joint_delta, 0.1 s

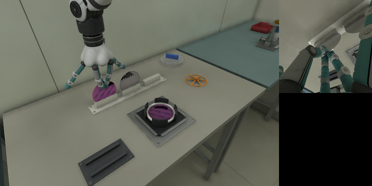R joints -23 65 59 0 55 -160, 700 270 100, 0 0 -100, -100 -5 0, 3, tips 0 -9 147, 111 -36 131, 6 6 151, -7 7 149, -113 -37 129. Torso joints 823. Base. Camera 199 421 440, 67 -41 -62, -54 -84 -4

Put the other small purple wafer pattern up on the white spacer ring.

R500500500500500500497t500504498i501500499m495495497r505496497l501500501
